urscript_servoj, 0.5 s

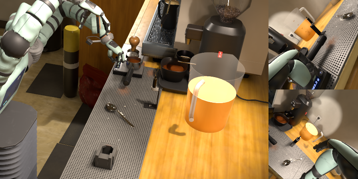R joints 170 37 -88 57 -116 128 -170, 488 6 353, 0 0 -100, 100 0 0, 81, tips 13 -10 103, 18 89 104, 3 90 105. L joints 87 110 -49 125 108 -58 45, 532 287 51, 17 -7 -98, -92 34 -18, 0, tips 18 -37 68, 14 -41 105, 5 -37 62. Torso joints 86. Camera 843 -1386 1050, -11 83 -55, 98 19 9
servoj([2.9614, 0.6520, -1.5437, 0.9904, -2.0306, 2.2263, -2.9700]) # right
rq_move(0) # right
set_thumb([0.013, -0.010, 0.103]) # right
set_index([0.018, 0.089, 0.104]) # right
set_middle([0.003, 0.090, 0.105]) # right
servoj([1.5228, 1.9113, -0.8634, 2.1800, 1.8874, -1.0165, 0.7809]) # left
rq_move(255) # left
set_thumb([0.018, -0.037, 0.068]) # left
set_index([0.014, -0.041, 0.105]) # left
set_middle([0.005, -0.037, 0.062]) # left
set_torso([0.086])

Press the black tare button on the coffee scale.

servoj([1.5049, 1.9148, -0.8723, 2.1994, 1.8523, -0.9880, 0.7939]) # left
set_thumb([0.017, -0.037, 0.067]) # left
set_index([0.014, -0.040, 0.105]) # left
set_middle([0.005, -0.036, 0.063]) # left
